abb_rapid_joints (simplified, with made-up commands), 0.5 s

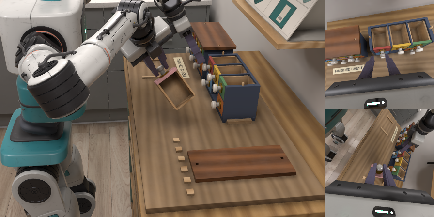R joints 136 73 -110 138 114 -58 130, 354 -133 231, 31 54 -78, 82 27 51, 23. L joints 101 33 -91 111 -108 86 -101, 522 107 154, 48 0 -88, 0 -100 0, 42. Torso joints 391. Base. Camera 225 -1178 724, 11 85 -51, 99 -12 2
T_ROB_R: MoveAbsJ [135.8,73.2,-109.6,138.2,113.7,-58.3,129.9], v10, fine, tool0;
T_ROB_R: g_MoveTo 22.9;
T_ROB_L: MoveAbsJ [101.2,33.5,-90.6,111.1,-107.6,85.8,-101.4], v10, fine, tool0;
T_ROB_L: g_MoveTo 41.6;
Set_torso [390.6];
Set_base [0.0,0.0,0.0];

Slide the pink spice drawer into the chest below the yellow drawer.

T_ROB_R: MoveAbsJ [124.9,29.9,-103.7,136.1,82.2,-65.2,138.4], v400, fine, tool0;
T_ROB_R: g_MoveTo 0.0;
T_ROB_L: MoveAbsJ [102.2,36.2,-87.3,97.6,-89.8,92.6,-118.3], v150, fine, tool0;
Set_base [0.0,0.1,0.0];
